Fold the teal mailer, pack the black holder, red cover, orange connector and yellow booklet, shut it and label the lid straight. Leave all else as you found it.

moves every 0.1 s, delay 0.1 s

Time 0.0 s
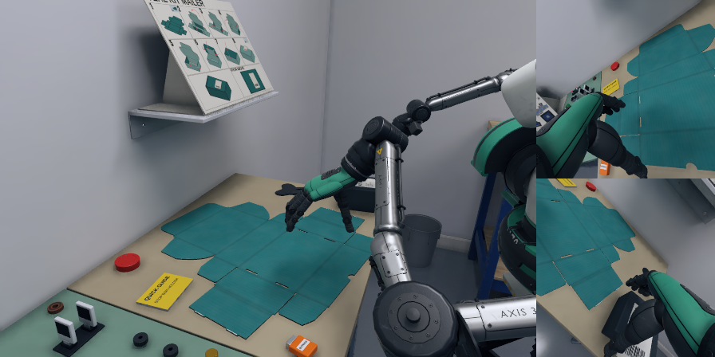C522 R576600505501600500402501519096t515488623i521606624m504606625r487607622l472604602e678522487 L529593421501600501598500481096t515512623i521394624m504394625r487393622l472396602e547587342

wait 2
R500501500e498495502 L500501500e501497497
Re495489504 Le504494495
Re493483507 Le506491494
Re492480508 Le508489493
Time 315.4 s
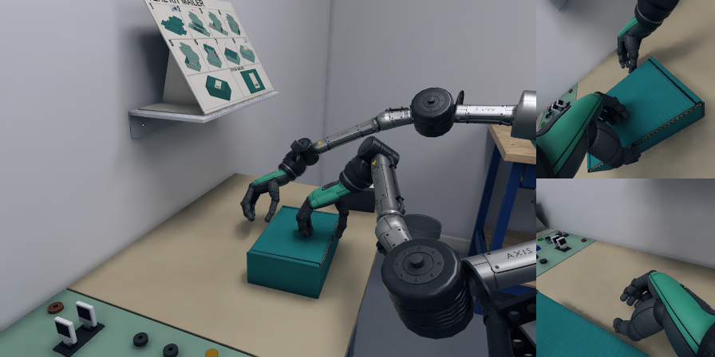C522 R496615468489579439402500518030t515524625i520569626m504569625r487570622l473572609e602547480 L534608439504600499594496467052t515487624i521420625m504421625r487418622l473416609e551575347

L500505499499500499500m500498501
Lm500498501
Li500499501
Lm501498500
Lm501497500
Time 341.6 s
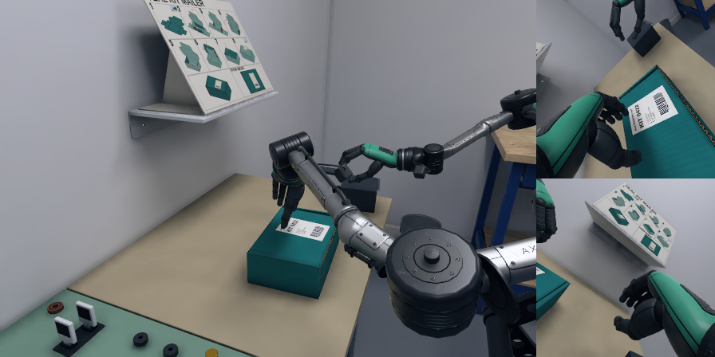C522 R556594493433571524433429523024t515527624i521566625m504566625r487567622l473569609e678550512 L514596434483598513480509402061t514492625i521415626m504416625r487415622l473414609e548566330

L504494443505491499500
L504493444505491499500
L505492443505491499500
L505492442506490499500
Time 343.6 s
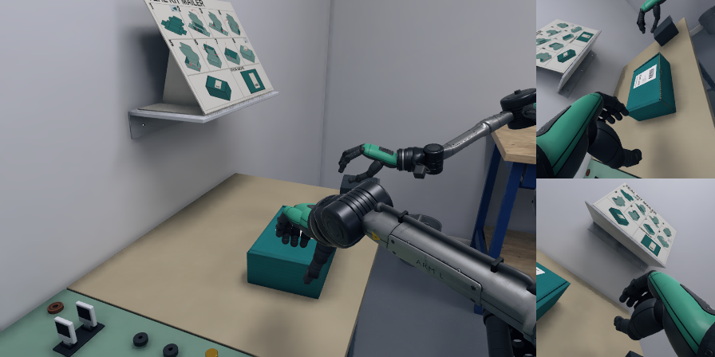C522 R556594494433571524433429524024t515527624i521566625m504566625r487567622l473569609e678550512 L517589383479595524510527404061t515491625i521415626m504416625r487415622l473414609e576549279

hold
hold
hold
hold
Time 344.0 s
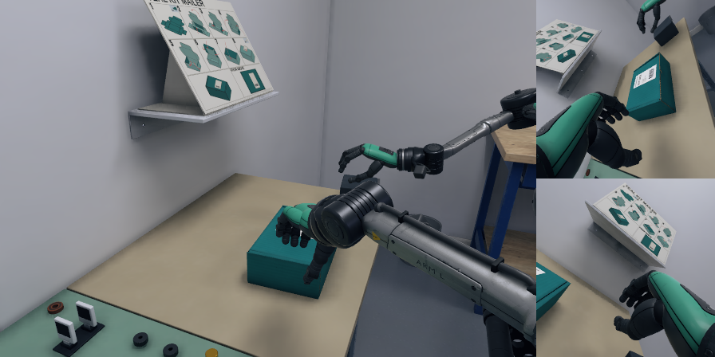C522 R556594493433571524433429524024t515527624i521566625m504566625r487567622l473569609e678550512 L517589383479595524510527404061t515491625i521415626m504416625r487415622l473414609e576549279

done
